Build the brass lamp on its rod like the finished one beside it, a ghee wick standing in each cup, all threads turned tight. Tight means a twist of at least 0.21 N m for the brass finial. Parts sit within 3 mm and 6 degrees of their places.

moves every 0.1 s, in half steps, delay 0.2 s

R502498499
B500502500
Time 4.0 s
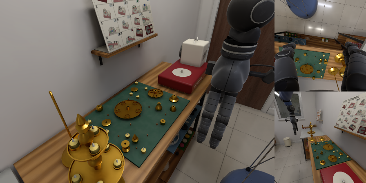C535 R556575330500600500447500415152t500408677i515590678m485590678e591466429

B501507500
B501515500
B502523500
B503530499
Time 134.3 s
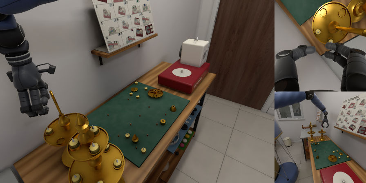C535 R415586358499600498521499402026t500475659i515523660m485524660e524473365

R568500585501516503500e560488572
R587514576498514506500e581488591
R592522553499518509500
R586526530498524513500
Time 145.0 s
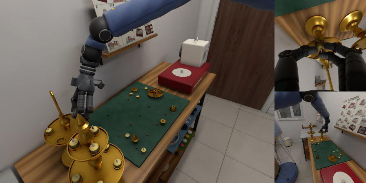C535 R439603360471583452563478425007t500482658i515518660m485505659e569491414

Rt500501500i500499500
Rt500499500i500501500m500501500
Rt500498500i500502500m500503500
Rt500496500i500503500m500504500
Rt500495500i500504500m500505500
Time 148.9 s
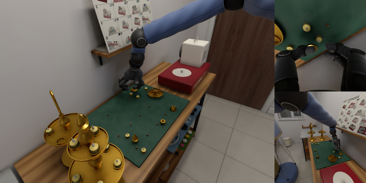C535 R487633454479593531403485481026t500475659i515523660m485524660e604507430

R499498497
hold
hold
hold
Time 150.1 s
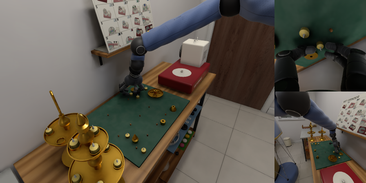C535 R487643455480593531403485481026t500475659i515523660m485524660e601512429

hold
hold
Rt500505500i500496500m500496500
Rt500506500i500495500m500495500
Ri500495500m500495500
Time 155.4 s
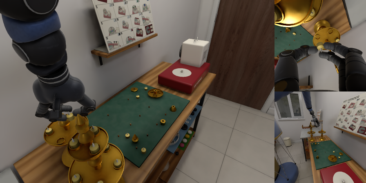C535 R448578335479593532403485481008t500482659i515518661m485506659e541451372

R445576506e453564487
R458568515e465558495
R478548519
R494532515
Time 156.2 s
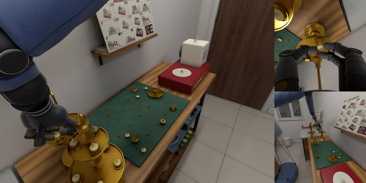C535 R433599336480593532403485481008t500482659i515518661m485506659e527467365

R501500498
hold
hold
hold
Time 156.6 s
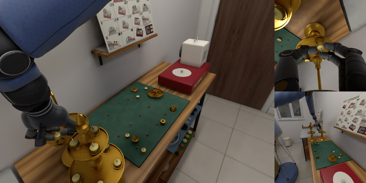C535 R433599336479593532403485481008t500482659i515518661m485506659e527468366

R499506497
R499516497502500501500
R501518498
R501514498
hold
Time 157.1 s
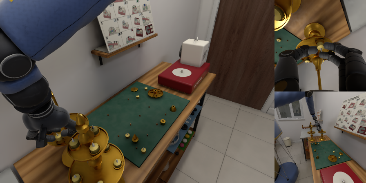C535 R433602337479592532403485481008t500482659i515518661m485506659e526470366

R501500496
hold
hold
Rt500502499i500496499
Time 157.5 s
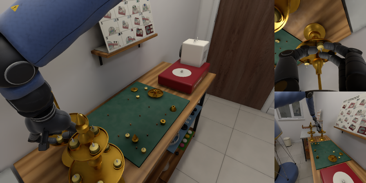C535 R433603336479592532403484481008t500482659i515518661m485506659e526471366

Rt500501500i500499500
Rt500499500i500501500m500501500
Rt500498500i500502500m500503500
Rt500496499i500503499m500504500
Rt500495500i500504499m500505500
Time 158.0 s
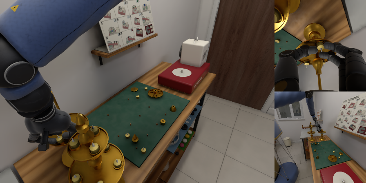C535 R433603336479592532403484481008t500482659i515519661m485506659e526471366

Rt500495500i500505500m500513501
Rt500498500i500502500
Ri500499500
Rm500504500
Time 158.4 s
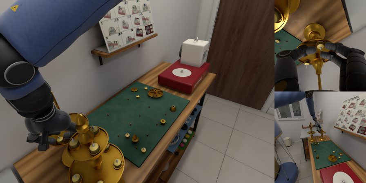C535 R433603336479592532403484481021t500476659i515523661m485516660e526471366

hold
hold
hold
R501476496501500503500t500499500i500502500m500502500
R502454494501498503500e512474501
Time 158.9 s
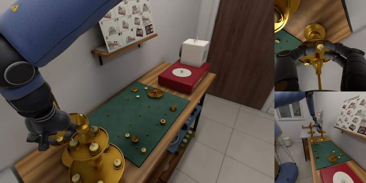C535 R433603336479592532403484481023t500476659i515522660m485522660e526471366

R513444492498494499500e521464505
R527446496496488495500e531466519
R541462514496478492500
R553480529492470490500
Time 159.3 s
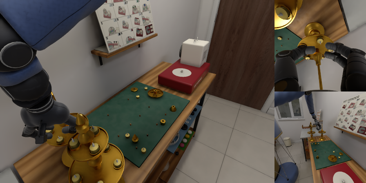C535 R435594336478593531404484478026t500475659i515524660m485524660e529465366

R559490538491466489500
R559492538489466488500e565494568
R557498534490466486500
R554502532492466487500
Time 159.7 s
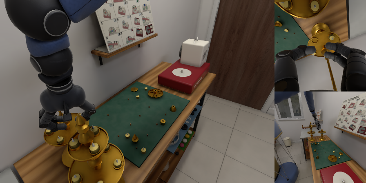C535 R446590342478596520410489457026t500475659i515524660m485524660e541460379

R554512532492470490500
R559522535492474490500e551514549
R562544537496482492500e543524546
R563562538496488495500e536538546
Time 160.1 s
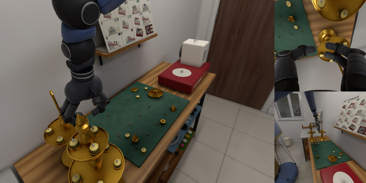C535 R459593349483598509422493437026t500475659i515524660m485524660e554460391

R560576536498492496500e531548547
R555580533499494497500e524556543
R555582530501494496500e528584555
R555580530499492497500
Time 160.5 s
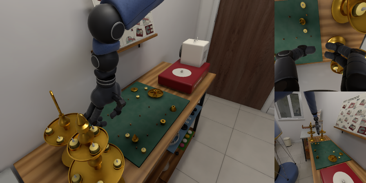C535 R474610359486599506429494430026t500475659i515524660m485524660e564469403

R555582533499492497500
R549576528499492497500e534582542
R530558516e525576534
R513540506
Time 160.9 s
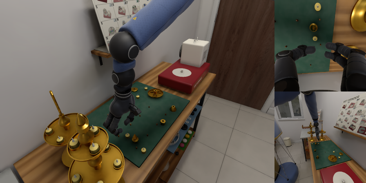C535 R485628366488599504433495426026t500475659i515524660m485524660e572486414

R501522498
R502512497
R501502498
R501500498500500500500
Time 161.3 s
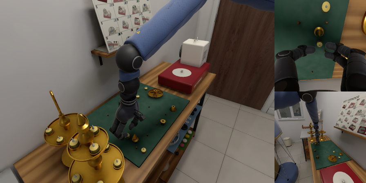C535 R487635367489599504433495426026t500475659i515524660m485524660e572492416

hold
hold
hold
R500510500501500498500
R501524503e500538507
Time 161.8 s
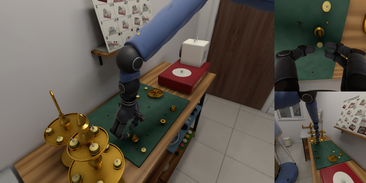C535 R487635367489599504433495426026t500475659i515524660m485524660e573493416

R501532503e505560513
R503532499e505548511
R501524498500500500500e499528504
R499516497
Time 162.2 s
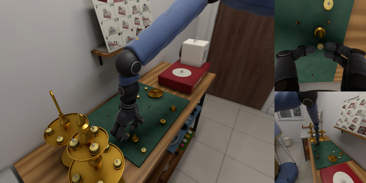C535 R487641368490599504433496425026t500475659i515524660m485524660e572502418

hold
R502500497
hold
hold
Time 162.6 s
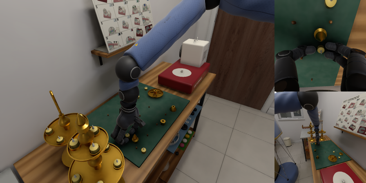C535 R487644368490599504433496425026t500475659i515524660m485524660e572503417

Rt500505500i500495500m500496500
Rt500506500m500495500
Ri500495500m500495500
Rt500503500i500495500m500495500
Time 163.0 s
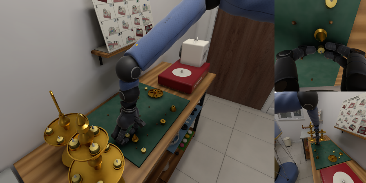C535 R487644368490599504433496425022t500477659i515522660m485522660e572503418

Rt500502500i500495500m500495500
Rt500503500i500495500m500495500
Rt500503500i500494500m500495500
Rt500499500i500499500m500499500
